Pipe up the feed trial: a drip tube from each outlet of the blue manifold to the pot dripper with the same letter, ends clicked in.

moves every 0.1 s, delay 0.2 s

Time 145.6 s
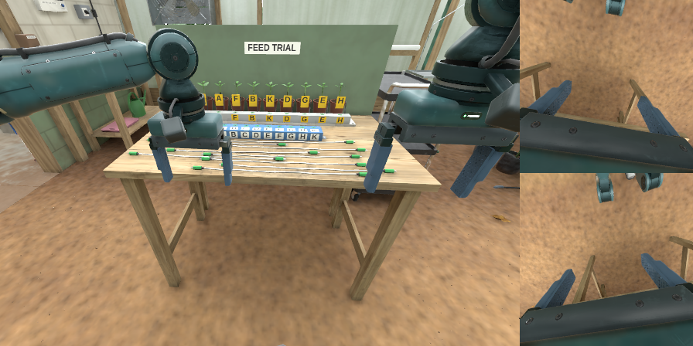C535 R555552307501600499400501509110e615508264 L471567332500600499400500509110e404524299 E505535

hold
R500498500 L500498500
R500492500e500492500 L500492500e500492500
R500483500e500483500 L500484500e500483500
R500477500e500478500 L500477500e500478500
R500473500e499477500 L500473500e501477500
R500476500e499478500 L500476500e501478500
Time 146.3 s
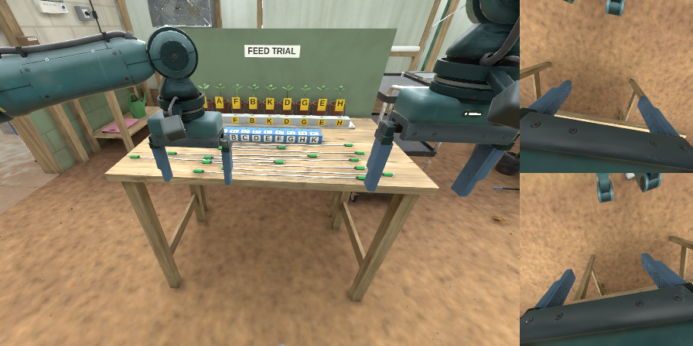C535 R556552307501600500400501509110e615508264 L471567332500600499400500509110e405524299 E505535

R500480500e500480500 L500480500e500480500
R500481500e500480500 L500481500e500480500
R500480500e500480500 L500480500e500480500
R500480500e500480500 L500480500e500480500
R500481500e500480500 L500480500e500480500
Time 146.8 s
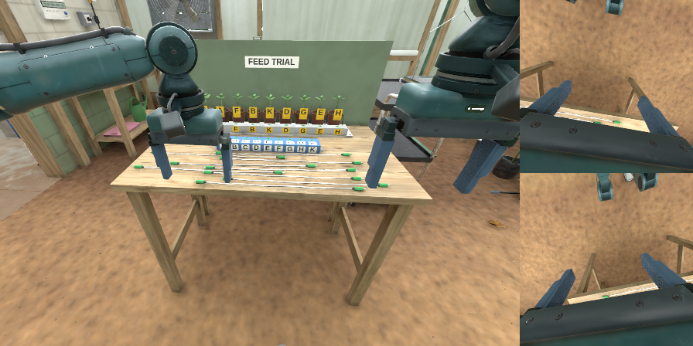C535 R556550307501600500400501509110e615508263 L471566332500600499400500509110e405523299 E505535

R500485500e501481500 L500484500e499481500
R500491500e501486501 L500491500e499487500
hold
hold
R500500500
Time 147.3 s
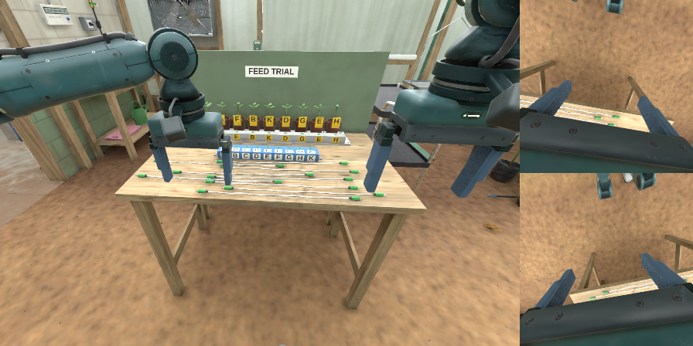C535 R556553307501600500400501509110e615509264 L471568332500600499400500509110e404524299 E505535

hold
hold
B502500500
B509501500
B518502500
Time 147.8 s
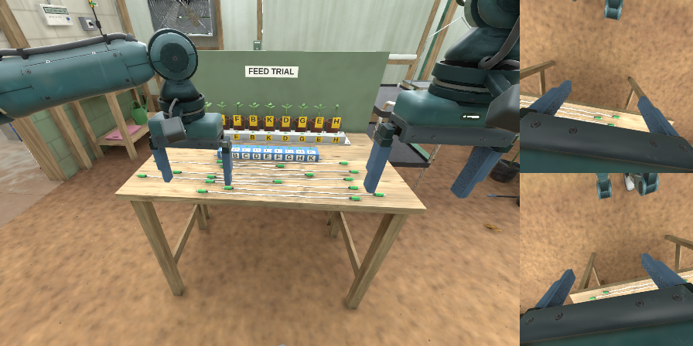C535 R556552307501600500400501509110e615509264 L471567333500600499400500509110e404524299 E505535

B528503500
B536503501
B543504501
B550504501
B556505501
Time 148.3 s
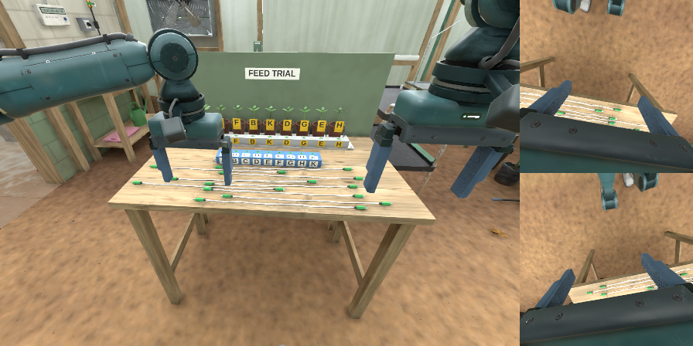C535 R556552307501600500400501509110e615509264 L471567333500600499400500509110e404524299 E505535

B561506501
B565506501
B567506501
B569506501
B569506501
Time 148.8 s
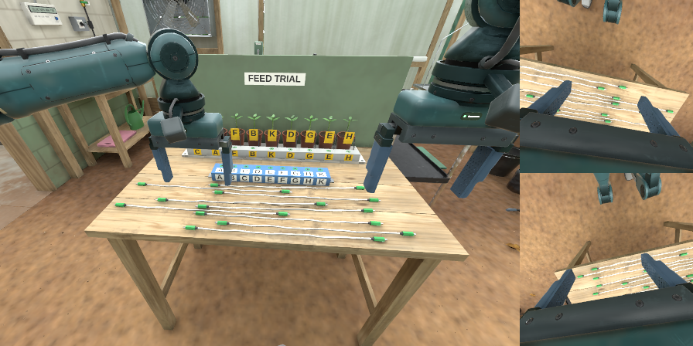C535 R556552307501600500400501509110e615508264 L471567333500600499400500509110e404524299 E505535

B568506501
B566506501
B562506501
B558506500
B553505500
